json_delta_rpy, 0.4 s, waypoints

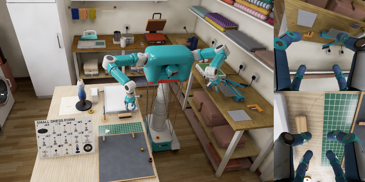R 408 -418 168, -1 2 -100, 72 -69 -1, 42, tips 0 -28 123, 28 0 123, 0 28 123, -28 0 123. L 473 260 375, -23 59 -77, -48 -76 -44, 84, tips 0 48 123, 49 0 123, 0 -49 123, -49 0 123. Base. Camera 1628 -620 1257, -79 16 -60, 17 98 4

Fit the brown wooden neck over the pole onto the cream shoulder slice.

{"right": {"position": {"x": 126.1, "y": 52.2, "z": -50.3}, "rotation": {"roll": -0.5, "pitch": -0.4, "yaw": -21.2}, "thumb": {"thumb_x": 0.0, "thumb_y": -0.2, "thumb_z": 0.0}, "index": {"index_x": -0.1, "index_y": 0.0, "index_z": 0.0}, "middle": {"middle_x": 0.0, "middle_y": 0.6, "middle_z": -0.2}, "ring": {"ring_x": -0.1, "ring_y": 0.0, "ring_z": -0.6}}, "left": {"position": {"x": -0.1, "y": 0.5, "z": -0.1}, "index": {"index_x": 0.1, "index_y": 0.0, "index_z": 0.0}, "middle": {"middle_x": 0.0, "middle_y": -0.3, "middle_z": 0.0}, "ring": {"ring_x": -0.1, "ring_y": 0.0, "ring_z": -0.2}}}
